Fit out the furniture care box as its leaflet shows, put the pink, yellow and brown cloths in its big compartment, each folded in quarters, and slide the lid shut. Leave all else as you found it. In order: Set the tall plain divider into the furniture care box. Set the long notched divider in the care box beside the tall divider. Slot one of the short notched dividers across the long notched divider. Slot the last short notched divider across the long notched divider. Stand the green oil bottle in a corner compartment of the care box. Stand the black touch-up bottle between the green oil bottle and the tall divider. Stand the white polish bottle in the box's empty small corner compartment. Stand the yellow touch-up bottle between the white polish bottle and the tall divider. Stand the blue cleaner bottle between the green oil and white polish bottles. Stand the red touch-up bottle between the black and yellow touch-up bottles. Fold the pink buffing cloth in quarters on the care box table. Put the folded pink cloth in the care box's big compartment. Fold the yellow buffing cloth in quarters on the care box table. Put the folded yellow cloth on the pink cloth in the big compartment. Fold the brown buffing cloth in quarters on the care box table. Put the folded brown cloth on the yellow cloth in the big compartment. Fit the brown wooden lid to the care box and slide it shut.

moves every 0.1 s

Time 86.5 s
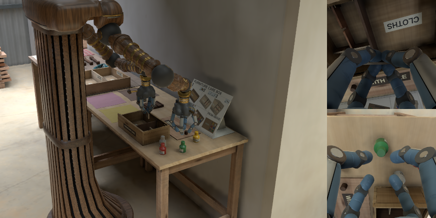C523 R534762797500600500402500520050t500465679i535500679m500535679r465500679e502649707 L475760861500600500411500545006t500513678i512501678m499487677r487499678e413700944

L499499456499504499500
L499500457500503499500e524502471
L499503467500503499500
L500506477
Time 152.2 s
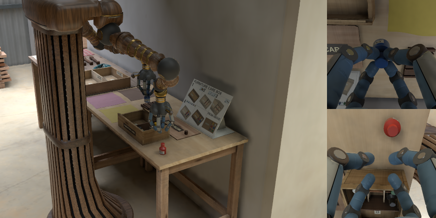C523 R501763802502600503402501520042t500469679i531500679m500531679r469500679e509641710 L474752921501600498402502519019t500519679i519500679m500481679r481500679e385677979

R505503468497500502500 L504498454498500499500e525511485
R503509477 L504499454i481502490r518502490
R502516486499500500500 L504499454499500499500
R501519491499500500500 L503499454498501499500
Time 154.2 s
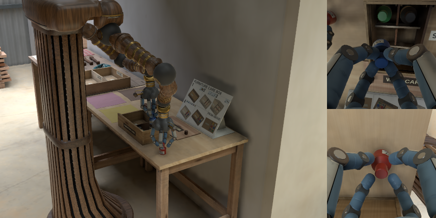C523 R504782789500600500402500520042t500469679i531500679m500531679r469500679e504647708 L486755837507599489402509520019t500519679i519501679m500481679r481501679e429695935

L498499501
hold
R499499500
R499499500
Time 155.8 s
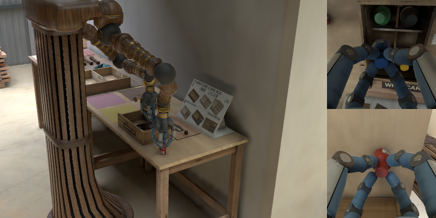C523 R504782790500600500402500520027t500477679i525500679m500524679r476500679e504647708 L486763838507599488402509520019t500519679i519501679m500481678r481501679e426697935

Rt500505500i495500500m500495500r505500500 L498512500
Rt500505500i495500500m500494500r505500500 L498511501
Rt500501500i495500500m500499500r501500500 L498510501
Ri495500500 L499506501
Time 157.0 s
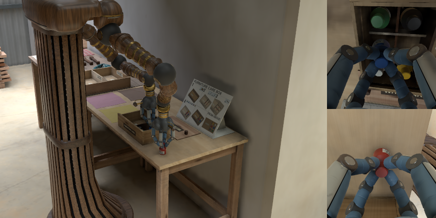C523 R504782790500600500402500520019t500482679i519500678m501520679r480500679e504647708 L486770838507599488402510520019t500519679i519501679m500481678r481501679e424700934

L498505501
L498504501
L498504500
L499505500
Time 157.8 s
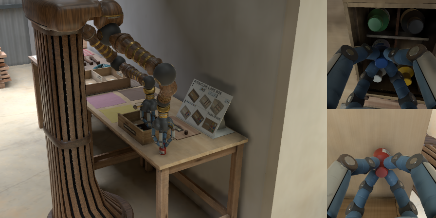C523 R504782790500600500402500520019t500482679i519500678m501520679r480500679e504647708 L486775838507599488402510520019t500519679i519501679m500481678r481501679e423701933

L499505501
L499505500
L498505500
L498504500500500499500
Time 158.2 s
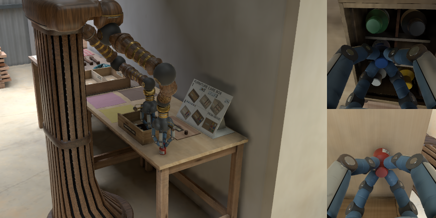C523 R504782790500600500402500520019t500482679i519500678m501520679r480500679e504647708 L486778838507599488402510520019t500519679i519501679m500481678r481501679e422701932

L499504501
Rm497485492 L499505501
L499504501
hold
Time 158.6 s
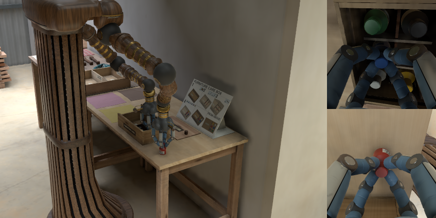C523 R504782790500600500402500520019t500482679i519500678m501520679r480500679e504647708 L486780838508599488403510520019t500519679i519501679m500481678r481501679e422702932

hold
Rt500511494i489501494 L498500500t500490495i484502492m501511495r515502492
Ri488501494m498484492r515501492 Lt500496498i494501497m500504498r506501497
Lt500501500i501500500m500499500r499500500
Rm498483491r516500492 Lt500501500r499500500
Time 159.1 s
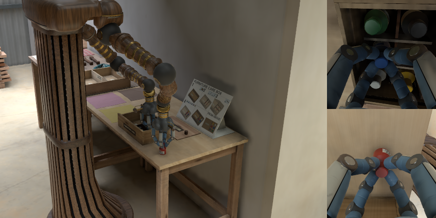C523 R504782790500600500402500520019t500482679i519501678m501521680r480500679e504647708 L486780838508599488402510520022t500520679i521501679m500479679r480501679e422702932

Rt500511494 Lt500502500i501500500m500499500r499500500
Ri487500493r516500491 Lt500502500i502500500m500498500r498500500
Rt500512493m498482490r517500491 Lt500504499i505500499m500496499r495500499
Lm500496499
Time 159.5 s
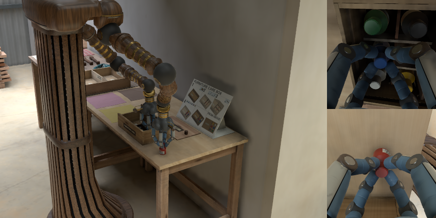C523 R504782790500600500402500520019t500482679i519501678m501521680r480500679e504647708 L486780838508599488402510520028t500524678i524501679m500477678r477501679e422702932

Ri486500492 Lt500502500m500497500
hold
Rm498481490r518501490
Rt500513493i485500492 Lr500499500
Rm498480489
Rr519500490
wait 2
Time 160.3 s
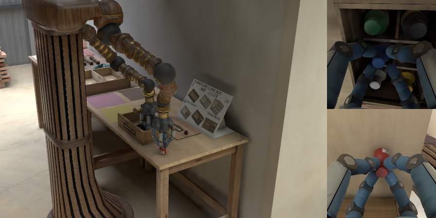C523 R504782790500600500402500520018t500482679i519500678m501520679r480500679e504647708 L486780838508599488402510520031t500525679i526501678m500474679r474500678e422702932

L499497500
L499495500
L499494501
L499493501
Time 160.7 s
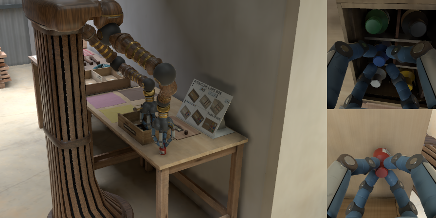C523 R504782790500600500402500520018t500482679i519500678m501520679r480500679e504647708 L486779838508599488402510520031t500525679i526501678m500474679r474500678e422701932

L499493500
L498494500
L498494500
L499493501
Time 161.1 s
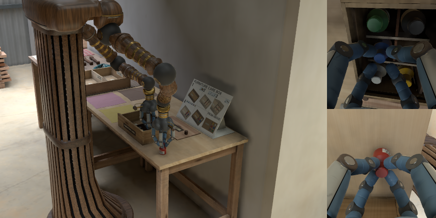C523 R504782790500600500402500520018t500482679i519500678m501520679r480500679e504647708 L486776838508599488402510520031t500525679i526501678m500474679r474500678e422701933

L499488501
L498483501e507494503
L498480501
L497480502
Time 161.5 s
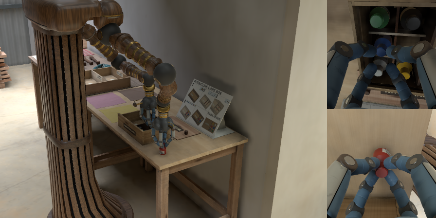C523 R504782790500600500402500520018t500482679i519500678m501520679r480500679e504647708 L486769838508599488403510520031t500525679i526501678m500474679r474500678e424699934

L494483506501500501500
L491486510503499502500
L489488512503499502500
R499498500 L488489514503500502500t500503500i502499500m500498500r498500500
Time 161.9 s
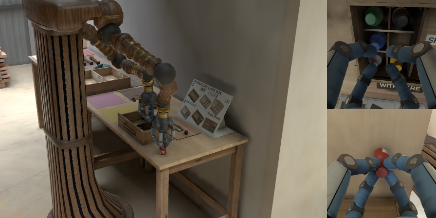C523 R504782790500600500402500520018t500482679i519500678m501520679r480500679e504647708 L483763842506599491402508519031t500525679i526501678m500474679r474500678e424698937

R499492500 L483492520502500502500t500509500i508499500m500492500r492500500e494495514
R498486501 L477495526502500501500t500509500i509500500m500491500r491500500e485496522
R498482501 L474496530501500501500e479497525
R498481500 L473496531501500501500e478497525
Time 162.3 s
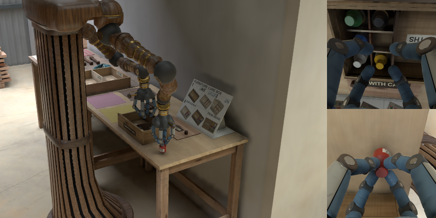C523 R504777790500600500402500520019t500482679i519500678m501520679r480500679e505643707 L474760852505600493402506519048t500534679i534500678m500466678r466500678e417696946

R498479502t499513493m497480489r519501489 L473496530e478496525
R497476504 L474496529501500501500e477494524
R497474506 L474496530501500502500e477492524
R496474507 L474497530
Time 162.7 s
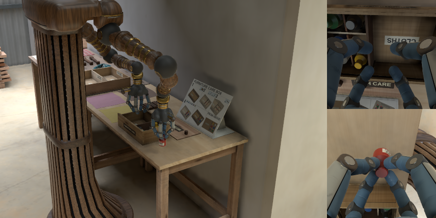C523 R503767791500600500402500520018t500482679i519500678m500520679r480500679e506637706 L463759865504600494402505519050t500535679i535500678m500465679r465500678e405694958

R496474507 L473497530501500501500
R496475508 L473496530502500501500
R492482517 L474496530
R488490529501500501500 L474496530
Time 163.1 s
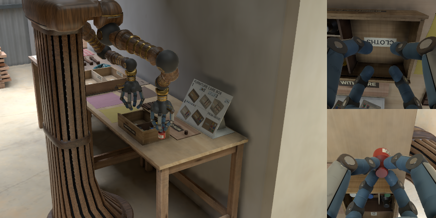C523 R501757796500600500402500521018t500482679i519500678m500520679r480500679e508632708 L451757878504600496402505519050t500535679i535500678m500465679r465500678e392689968

R485495535 L474496530501500501500
R485495536501500501500 L474496530501500502500
R485495535e515523523 L474497530
R485495535502499501500 L474496530501500501500
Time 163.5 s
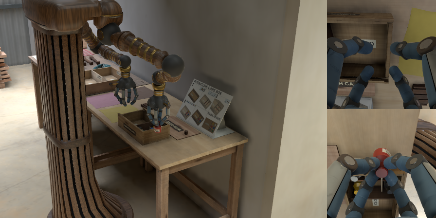C523 R495755811499600502402498521018t500482679i519500678m500520679r480500679e515641717 L440756891502600497402503519050t500535679i535500678m500465679r465500678e378682978

R484495535t499513493i486501492 L473496530e471475520
R484494535502500500500 L473496530501500501500e470474519
R485494535 L474496530501500501500
R486494535501500501500 L474496529501500501500
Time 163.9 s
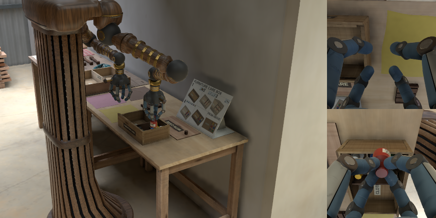C523 R489753826498600504402497520018t500482679i519501678m500520679r480500679e521650730 L429754904502600498402502520050t500535679i535500678m500465679r465500678e363671986

R485495535 L474497530
R485495534502500501500 L474496530501500501500
R487499528503500501500 L474496529
R490505521 L474496529501500501500
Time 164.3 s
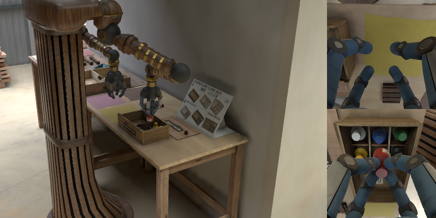C523 R483752841496600506402495520018t500482679i519501678m500520679r480500679e525658743 L418753917501600499402501520050t500535679i535500678m500465679r465500678e347659990

R492507518502500501500 L474496528
R493506517503500501500 L476496527501500501500
R495504510 L484497518
R498501503
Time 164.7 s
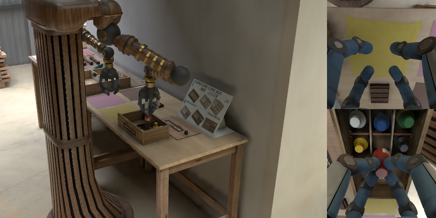C523 R479755848495599509402493520018t500482679i519501678m500520679r480500679e525663749 L408751928500600500402500520050t500535679i535500678m500465679r465500678e333647991

hold
Rt499512493i486501493m497479488
hold
hold
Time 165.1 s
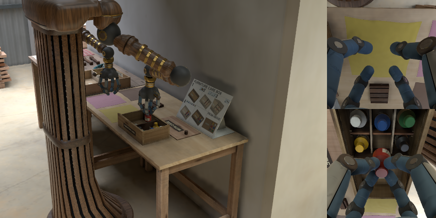C523 R480755848495599509402493520019t500482679i519501678m500520679r480500679e525663749 L408751928500600500402500520050t500535679i535500678m500465679r465500678e333647991

hold
R499500498 L500500498
hold
hold
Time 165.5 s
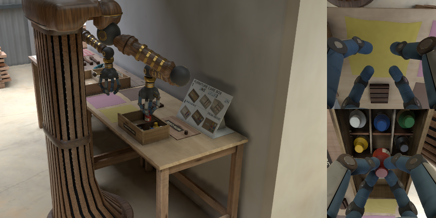C523 R480755848495599509402493520019t500482679i519501678m500520679r480500679e525663748 L408751927500600500402500520050t500535679i535500678m500465679r465500678e333647991

hold
R499504499
R499510499
R499512499
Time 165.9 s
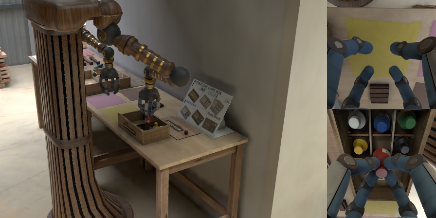C523 R480758848495599509402493520019t500482679i519501678m500520679r480500679e525664749 L408751927500600500402500520050t500535679i535500678m500465679r465500678e333647991

R499512498e495508500
R499512498t499512493r519502489
R500512499500500500500t499512494i486500493
R500512499
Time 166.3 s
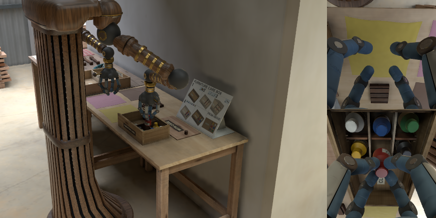C523 R480763848494599509402493520019t500482679i519500678m501520679r480500679e523667748 L408751927500600500402500520050t500535679i535500678m500465679r465500678e333647991

R499512499
R499511499t499512493
R500510499t499512493
R499506499t499512493
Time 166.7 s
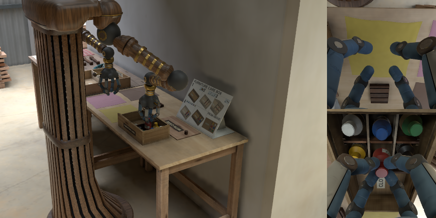C523 R480768848494599509402493520019t500482679i519500678m501520679r480500679e522669749 L408751927500600500402500520050t500535679i535500678m500465679r465500678e333647991

R499502499t499512493
Rt499512494
Rt499512494
Rt499512494
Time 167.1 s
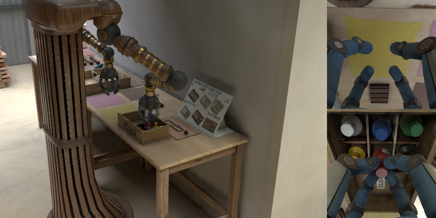C523 R480769848494599509402493520019t500482679i519500679m501520679r480500679e522669749 L408751927500600500402500520050t500535679i535500678m500465679r465500678e333647991

R500501499t499512493
R500504499t499512493i486501492
R499505499t499512493
R499505499t499512494
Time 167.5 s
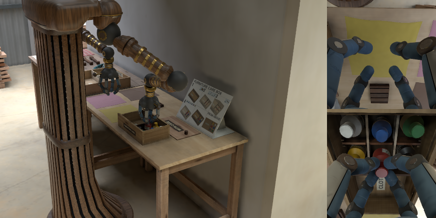C523 R480770848494599509402493520019t500482679i519501678m500520679r480500679e522670749 L408751927500600500402500520050t500535679i535500678m500465679r465500678e333647991

R499505499t499512494
R499505499t499512494
R500505499t499512493
R500505499t499512493
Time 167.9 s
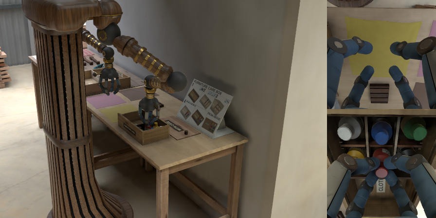C523 R480773848494599509402493520019t500482679i519501678m500520679r480500679e521671749 L408751927500600500402500520050t500535679i535500678m500465679r465500678e333647991

R499505499500501501500t499512494
R499505500t499512494
R499505499500500500500t499512494
R499505499t499512494i487501493
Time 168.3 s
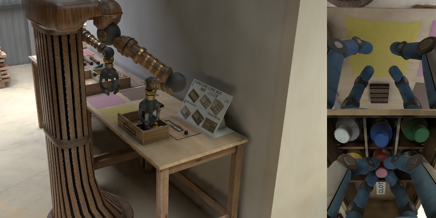C523 R480776848494599508402492520019t500482679i519501678m501520679r480500679e521672750 L408751927500600500402500520050t500535679i535500678m500465679r465500678e333647991

R500505499t499512494
R500505499t499512493
R500505499t499512493
R499505499t499512493
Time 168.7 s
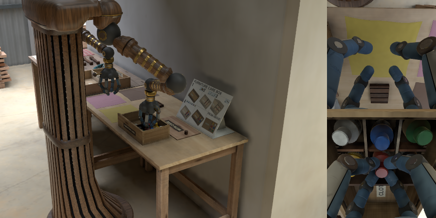C523 R480778848494599508402492520018t500482679i519501678m501520679r480500679e520673750 L408751927500600500402500520050t500535679i535500678m500465679r465500678e333647991

R499504499t498512494
R499504499t498512494
R500504499t498512494
Rt498512494
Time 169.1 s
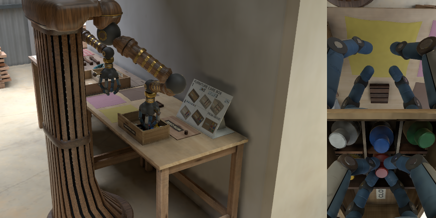C523 R480780848494599508402492520018t500482679i519501678m500521679r480500679e520674750 L408751927500600500402500520050t500535679i535500678m500465679r465500678e333647991

Rt498512494
Rt498512494
Rt498512493
Rt499506496i493500496m498488494r511501494
Rt500501500i499500500m500499500r501500500
Rt500499500i501500500m500501500r499500500
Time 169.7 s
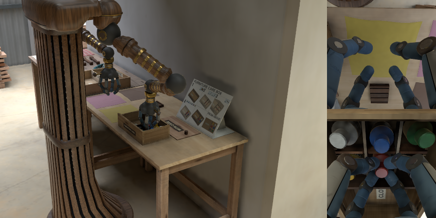C523 R480780848494599508402492520020t500482679i519501679m501521680r479500679e520674750 L408751927500600500402500520050t500535679i535500678m500465679r465500678e333647991

Rt500499500i502500500m500501500r499500500
Rt500498499m500501499r499500499
Rt500497500i503500500m500502499r498500499
R499500499t500494500i505500500m500505499r495500499
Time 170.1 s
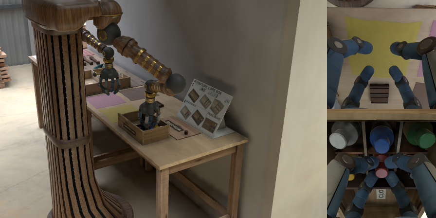C523 R480780848494599508402492520025t500479679i521501679m501523680r477500679e520674750 L408751927500600500402500520050t500535679i535500678m500465679r465500678e333647991

Rm500504499
Ri503499500m500501500r498500500
Rr501500500
hold
hold
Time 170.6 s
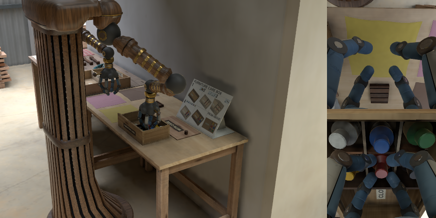C523 R480780848494599508402492520032t500474679i526500678m501526679r474500678e520674750 L408751927500600500402500520050t500535679i535500678m500465679r465500678e333647991

R499496499
R499493499
R500492500
R500492500
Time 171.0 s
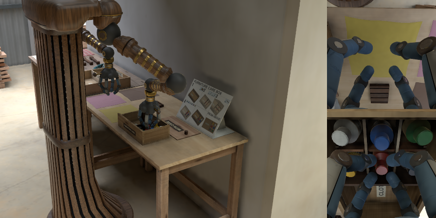C523 R480777848494599509402492520032t500474679i526500678m501526679r475500678e520673750 L408751927500600500402500520050t500535679i535500678m500465679r465500678e333647991

R499492499
R499491498e500499498
R499487498
R499482499
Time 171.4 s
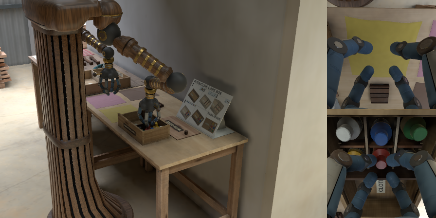C523 R480772847494599508402492520032t500474679i526500678m501526679r475500678e521672749 L408751927500600500402500520050t500535679i535500678m500465679r465500678e333647991

R500480500
R499480500500501500500
R495479503499506500500
R491478508497511499500
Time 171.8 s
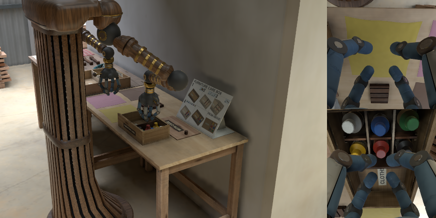C523 R479763849495600508404493526032t500474679i526500678m501526679r475500678e522669749 L408751927500600500402500520050t500535679i535500678m500465679r465500678e333647991

R488478510496513498500
R487479511497513498500t500497500i503500501m499503500r497500501
R486486512498515499500t500492500i508500501m499508500r491500501
R485494513499517500500t500492500i509500500m500508500r491500500
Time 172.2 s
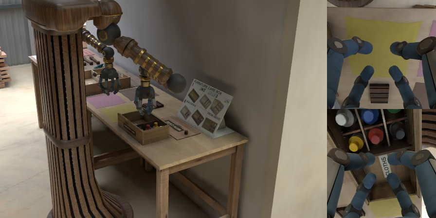C523 R473756854498600505412496547042t500469679i530500679m500530679r470500679e521676757 L408752928500600500402500520050t500535679i535500678m500465679r465500678e334647991

R485497513499517500500m500506500
R484498513499517500500r497500500
R483498513499518500500
R484498513499518500500e481527515
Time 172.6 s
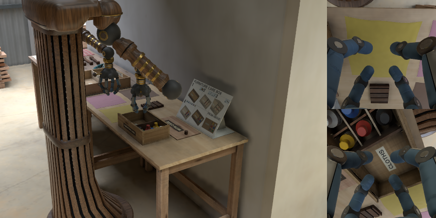C523 R466755860498600503428497569049t500466679i535500679m500535679r466500679e515687764 L408751927500600500402500520050t500535679i535500678m500465679r465500678e334647991

R484497513500518500500
R484497512500517500500
R484497512499517499500
R484498513499518500500e489516522
